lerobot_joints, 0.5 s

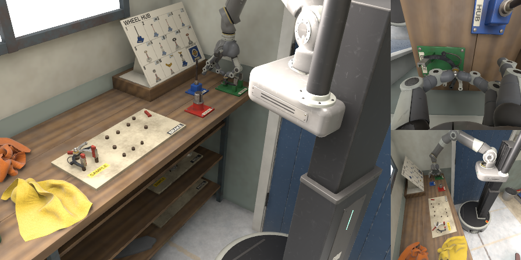R joints 19 65 -3 75 -8 48 -53, 671 -232 61, 0 0 -100, 96 29 0, 6, tips 0 -16 158, 30 100 174, 0 13 160, -30 108 171. Torso joints 912. Base. Camera -490 849 768, 66 -52 -54, -61 -79 2
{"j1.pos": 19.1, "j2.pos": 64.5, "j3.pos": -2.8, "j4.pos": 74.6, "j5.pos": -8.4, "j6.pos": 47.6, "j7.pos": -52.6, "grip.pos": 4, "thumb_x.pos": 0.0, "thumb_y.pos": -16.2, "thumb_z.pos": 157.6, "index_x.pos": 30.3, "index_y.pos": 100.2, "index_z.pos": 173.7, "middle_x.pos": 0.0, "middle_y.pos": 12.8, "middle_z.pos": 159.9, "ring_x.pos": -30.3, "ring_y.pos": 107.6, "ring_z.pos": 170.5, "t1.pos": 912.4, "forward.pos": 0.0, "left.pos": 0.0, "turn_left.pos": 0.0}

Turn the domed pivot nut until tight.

{"j1.pos": 14.5, "j2.pos": 65.1, "j3.pos": -10.6, "j4.pos": 74.8, "j5.pos": 2.4, "j6.pos": 48.0, "j7.pos": -24.0, "grip.pos": 0, "thumb_x.pos": 0.0, "thumb_y.pos": -14.1, "thumb_z.pos": 156.6, "index_x.pos": 30.3, "index_y.pos": 97.7, "index_z.pos": 175.4, "middle_x.pos": 0.0, "middle_y.pos": 8.8, "middle_z.pos": 157.9, "ring_x.pos": -30.3, "ring_y.pos": 107.4, "ring_z.pos": 171.0, "t1.pos": 912.7, "forward.pos": 0.0, "left.pos": 0.0, "turn_left.pos": 0.0}
